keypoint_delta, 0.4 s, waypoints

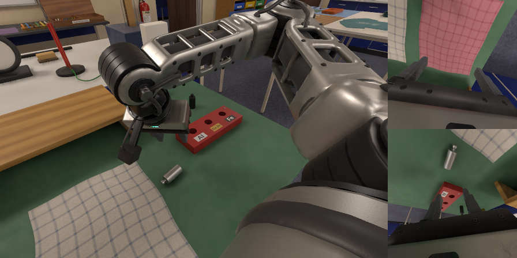R -51 284 301, 14 90 41, -99 9 15, 48. L -437 245 -37, 0 100 0, -72 0 -69, 110. Base. Head -44 41. Camera 405, 0 65 76, 100 0 0

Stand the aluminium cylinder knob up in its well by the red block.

R460522459535487484556479539 L500500500 B500500500 E501500
